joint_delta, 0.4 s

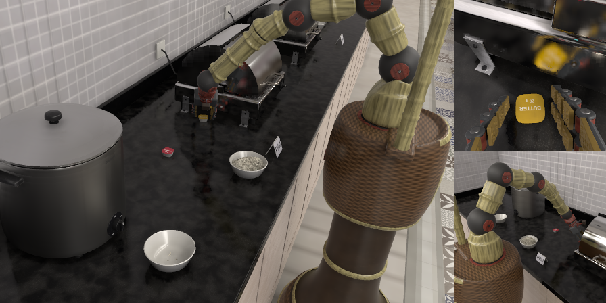R joints -3 34 65 41 120 -41 116, 751 -120 33, 27 -55 -79, -91 -42 -1, 62. Torso joints 372. Camera 92 1475 887, 27 -81 -51, -93 -36 7

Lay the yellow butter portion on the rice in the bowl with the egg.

R500499501499497501502477
